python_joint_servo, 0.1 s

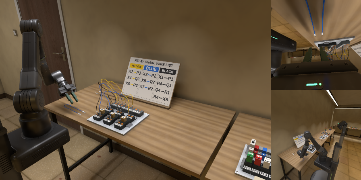R joints -44 47 111 -32 71 -14, 364 62 88, -11 -79 -60, 99 -14 0, 26. Torso joints 473. Base. Camera -372 -1022 677, 73 56 -39, 59 -80 -5
arm.servo_j([-0.766, 0.819, 1.940, -0.552, 1.239, -0.242])
arm.gripper.move(0.026)
torso.move(0.473)
base.move(0.000, 0.000, 0.000)

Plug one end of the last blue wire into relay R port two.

arm.servo_j([-0.773, 0.865, 1.935, -0.549, 1.202, -0.219])
